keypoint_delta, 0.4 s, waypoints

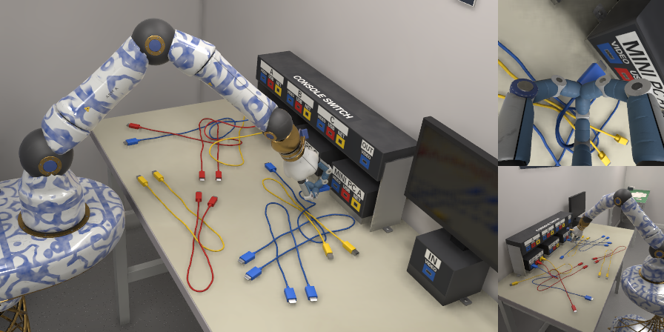R 231 861 1266, 49 84 23, 67 -19 -72, 0, tips 0 -8 133, 6 4 130, -7 6 134. Base. Camera 909, 4 53 84, 100 -7 0

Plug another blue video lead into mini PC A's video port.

R505500504502499497496501504t500508494i493496495m510492491 B500500500
